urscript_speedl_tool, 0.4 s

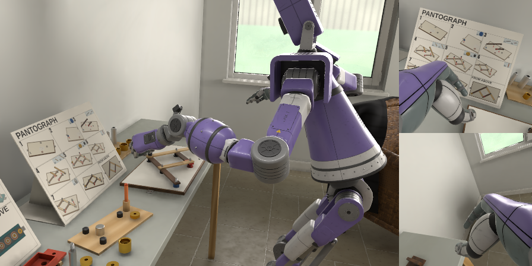R 271 421 1896, -81 58 12, 15 0 99, 19, tips 15 23 124, 15 71 126, 7 44 74, -10 40 66. L -172 449 1189, -17 71 68, 97 0 24, 17, tips 15 -24 124, 15 -69 125, 6 -43 74, -10 -41 66. Base. Camera 1422, 1 30 95, 100 -4 0

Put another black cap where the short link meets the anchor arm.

speedl(in_tool([0.000, 0.000, 0.000, 0.00, 0.00, 0.00]), a=5) # right
rq_move(205) # right
set_thumb([0.000, 0.000, 0.000]) # right
set_index([0.000, 0.000, 0.000]) # right
set_middle([0.000, 0.000, 0.000]) # right
set_ring([0.000, 0.000, 0.000]) # right
speedl(in_tool([-0.179, -0.053, -0.151, 0.30, 0.00, -0.31]), a=5) # left
rq_move(210) # left
set_thumb([0.000, 0.000, 0.000]) # left
set_index([0.000, 0.000, 0.000]) # left
set_middle([0.000, 0.000, 0.000]) # left
set_ring([0.000, 0.000, 0.000]) # left
set_base([0.000, 0.000, 0.000])
